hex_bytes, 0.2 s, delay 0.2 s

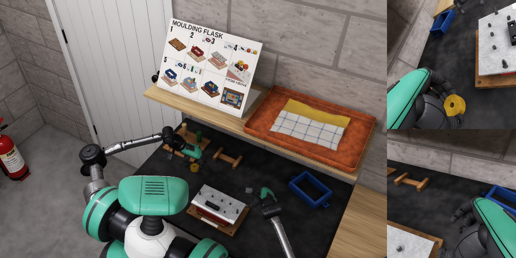R 195 1303 883, -41 86 30, 54 -3 84, 32, tips 15 14 124, 15 79 126, 6 44 74, -10 40 66, -21 39 60. L -52 1302 1070, 0 100 1, -100 0 4, 32, tips 15 -22 124, 22 -69 126, 3 -70 125, -13 -62 122, -27 -65 109. Base. Camera 2186, -3 70 71, 100 4 0

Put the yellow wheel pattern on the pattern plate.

800800800800800800A9A800800800800800800800800800800800800800800800A016C17C67EB8177FCD27800800800800800800800800800800800800800800800800800800
